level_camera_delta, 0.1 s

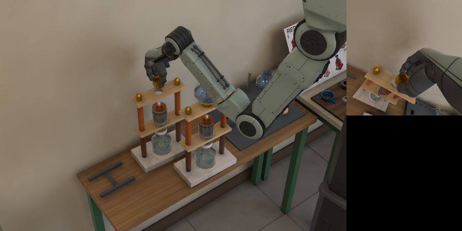R -81 1125 1397, 0 100 0, -50 0 86, 30, tips 19 32 149, 31 81 150, 9 82 150, -14 52 68. Base. Camera 1509, -2 68 73, 100 2 0

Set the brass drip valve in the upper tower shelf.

R500501500500500500485t502525492i498486496m500487495r500500500
